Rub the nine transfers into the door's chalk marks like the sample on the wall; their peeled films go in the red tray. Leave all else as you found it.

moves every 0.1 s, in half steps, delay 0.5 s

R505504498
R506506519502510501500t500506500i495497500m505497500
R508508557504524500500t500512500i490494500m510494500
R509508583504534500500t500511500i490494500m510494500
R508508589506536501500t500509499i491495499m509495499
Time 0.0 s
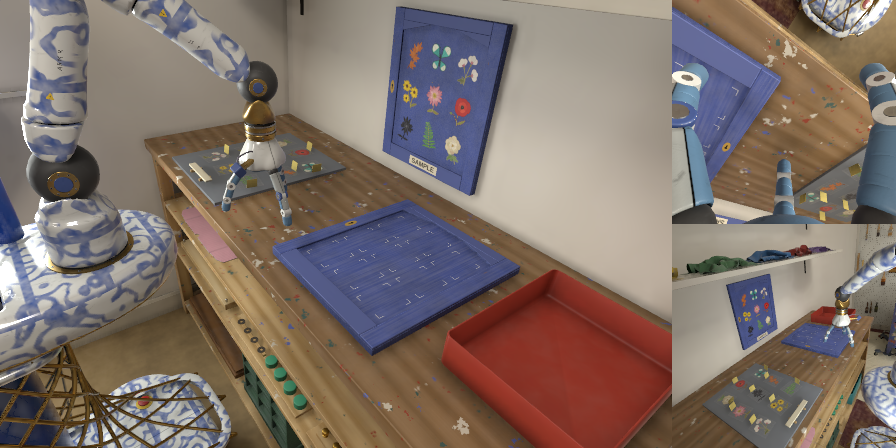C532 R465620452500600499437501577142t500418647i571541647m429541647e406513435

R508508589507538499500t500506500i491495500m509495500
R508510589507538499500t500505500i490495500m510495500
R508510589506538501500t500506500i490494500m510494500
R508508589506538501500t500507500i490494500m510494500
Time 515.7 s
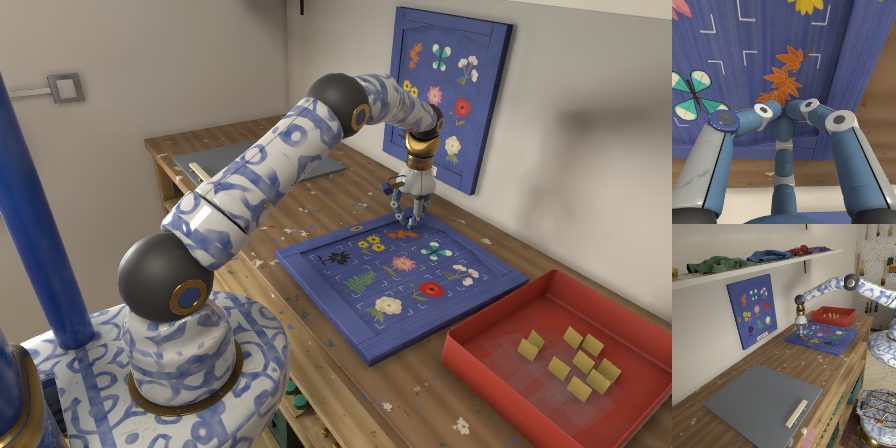C532 R548642474500600500494500600008t500488647i510506647m490506647e501556412

R481506472490520501500
R481504472490520501500
R481506472490518501500
R481506472490518501500
R483506473490520501500
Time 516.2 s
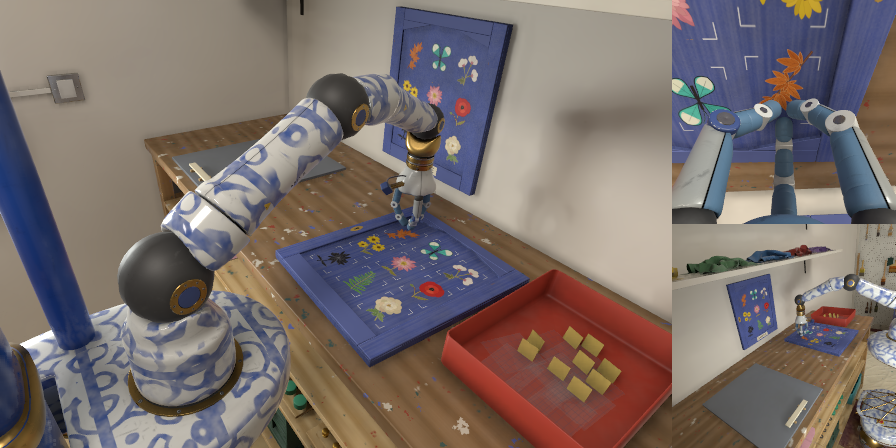C532 R548642472500600499497501600008t500488647i510506647m490506647e500555412

R481506472490520501500
R481506472490518501500
R483506473490518501500
R488510480492514502500
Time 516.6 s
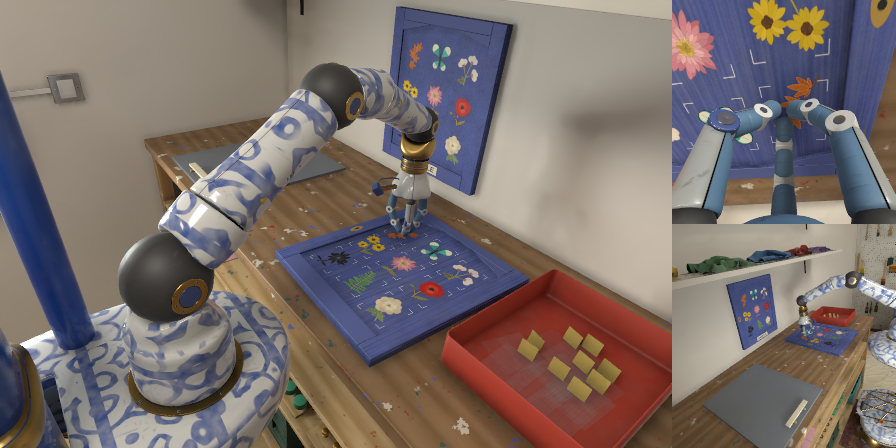C532 R544643466499600492511508599008t500488647i510506647m490506647e498551412

R492512486496508503500
R497514494
R499514497
R502512501
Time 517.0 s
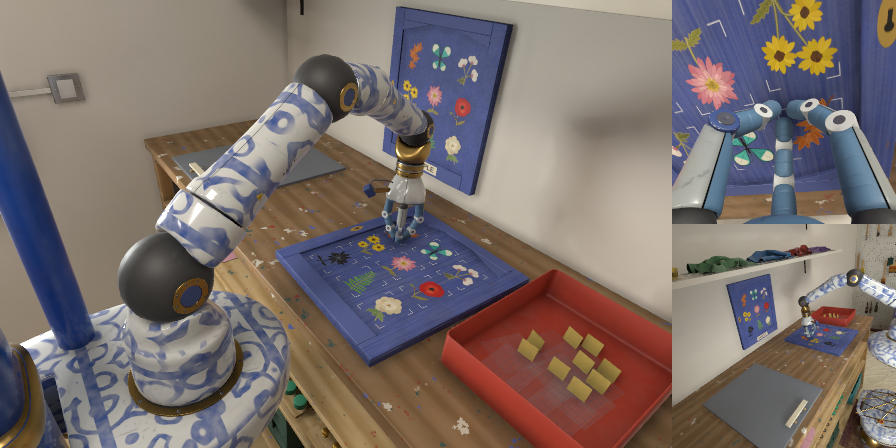C532 R540644459496599485526515595008t500488647i510506647m490506647e496549411

R504510502
R505510503m500501500
R505510503i500502501
R505508503i501503501m499503501
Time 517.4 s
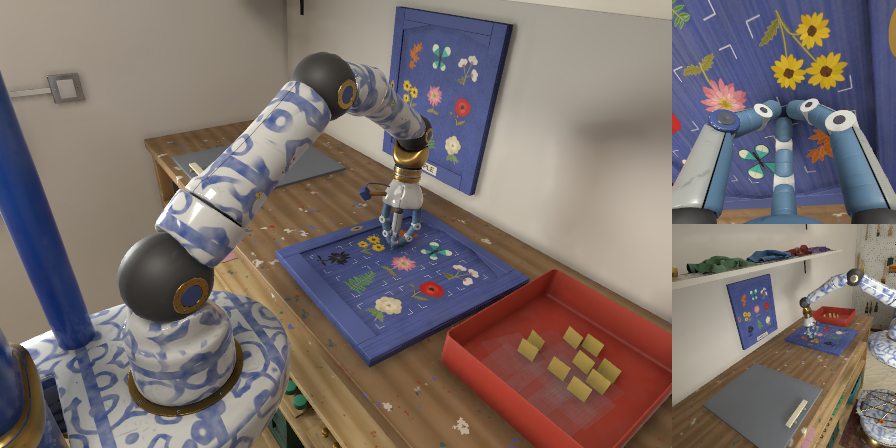C532 R538645458495599484530517594007t500488647i510505647m490506647e496549411

R507508504i501505501
R507508504m498504502
R506508506i501506502
R506508506m496505503
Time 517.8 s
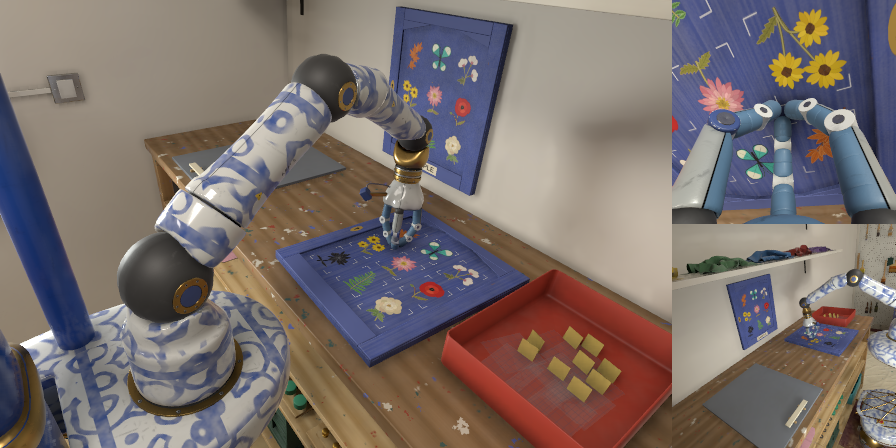C532 R539646458494599484530517594005t500488647i509503646m491504646e496550412

R506508506i502506503
R507508504m495505503
R507508504i503506503m495505503
R507508504m494505503
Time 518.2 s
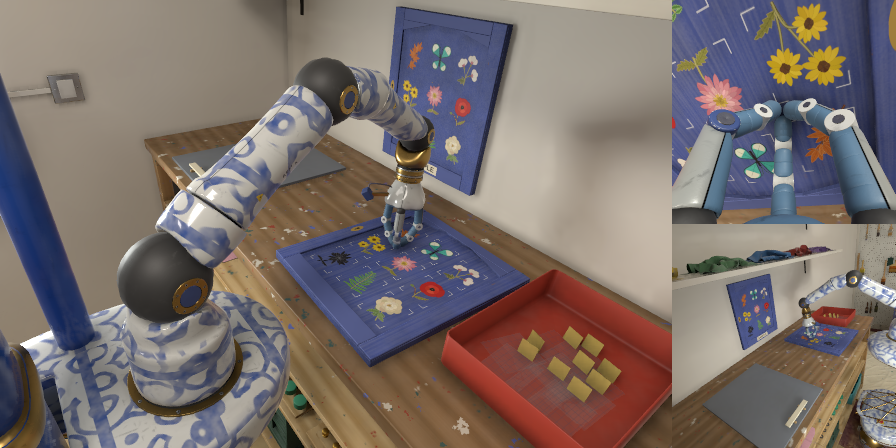C532 R540646459494599484530517594004t500488647i509504645m492504645e497551412

R504508505i503507503
R504500502
R504492502501498498500i504507503m494505504
R508488514505488498500
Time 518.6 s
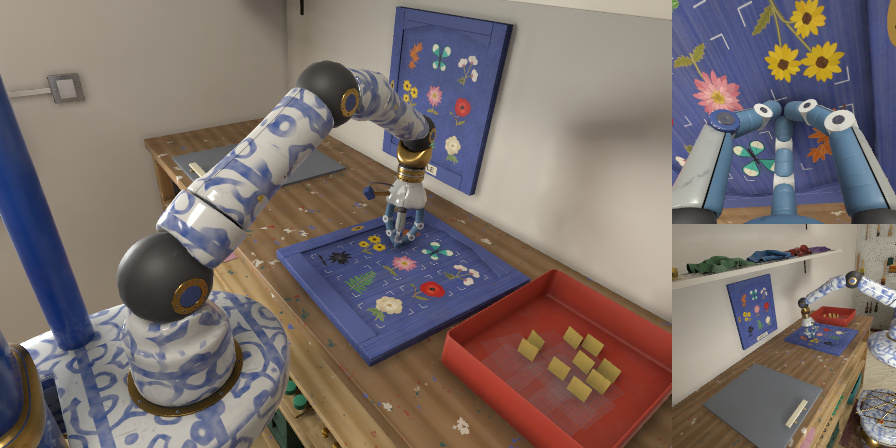C532 R541646460494599484530517594005t500488647i509504646m492505645e497552413

R515488531513476498500i501500500m500499500
R521492541515468497500i499496499m503497498
R522494544515464497500i498495498m504496498
R522496544517464498500
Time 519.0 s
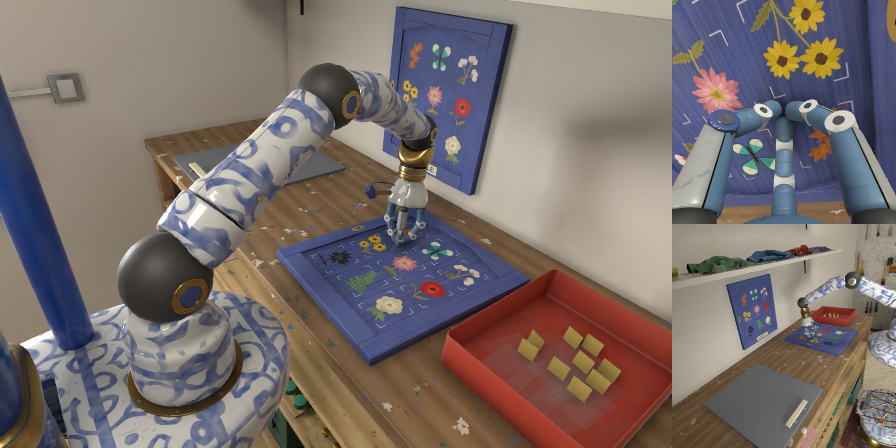C532 R542645460494599484530517594009t500488647i510508647m489508647e497552413

R521498541517468498500m502499499
R514498528513480498500
hold
hold
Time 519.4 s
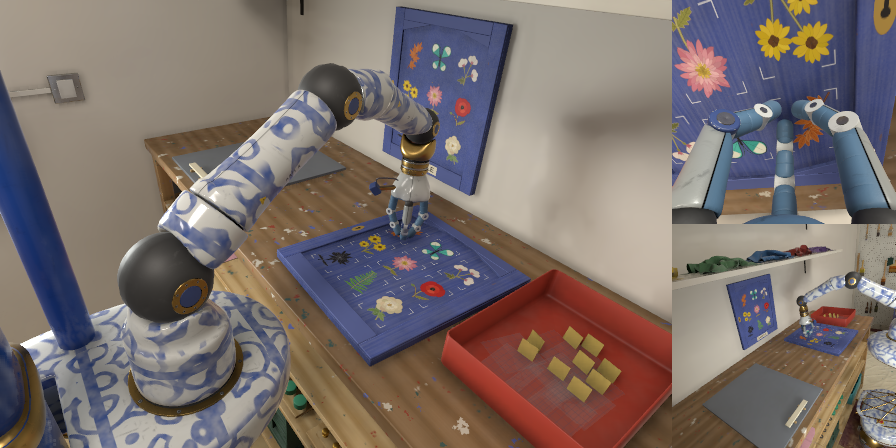C532 R545643467498600491512509599011t500488647i512509648m488508648e499554413

R501502498500500500500
hold
hold
R484504500503494511500
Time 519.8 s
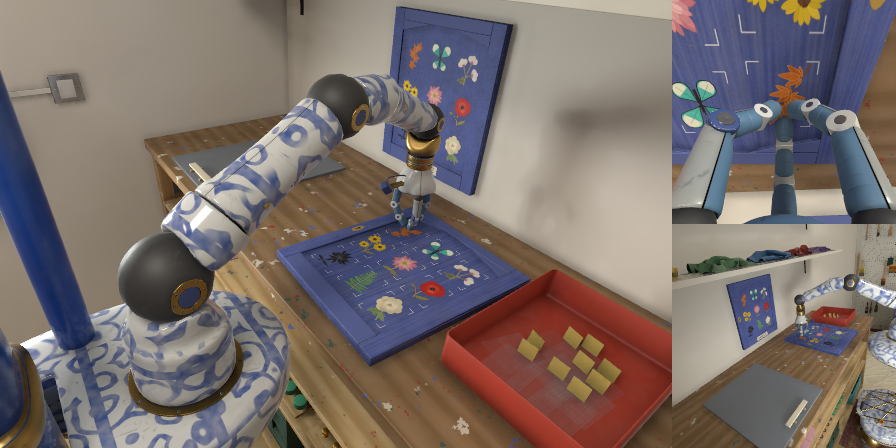C532 R548642474500600500494500600008t500488647i510506647m490506647e501556412

R470504502507486520500
R464504503511484526500
R466504504511484526500
R464506503510484528500
R464506503510484528500
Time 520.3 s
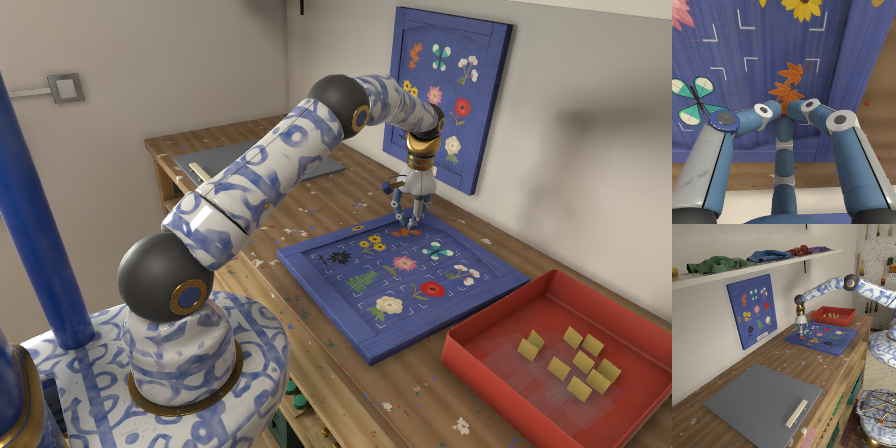C532 R547642474497600501492499600008t500488647i510506647m491506647e502557412

R467506502511484526500
R471506503510484524500
R481510501505490516500
R491514500
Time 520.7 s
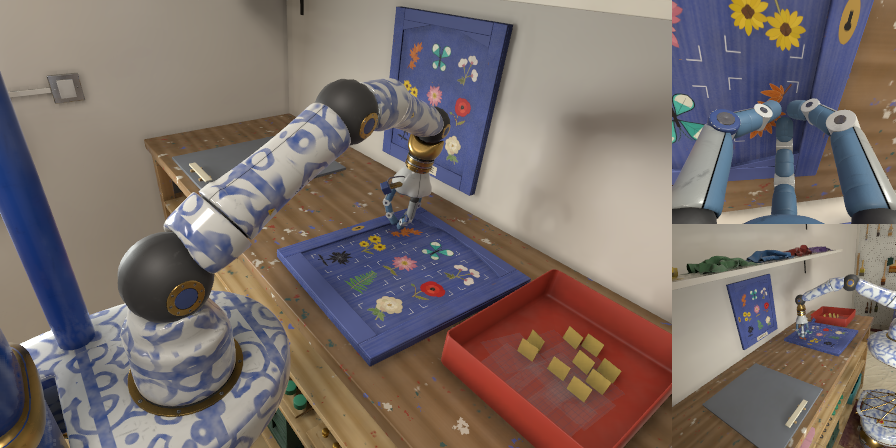C532 R539643475478597506482490598008t500488647i510506647m491506647e506559409

R497516501
R500514500
R503512499
R504508497m497500501
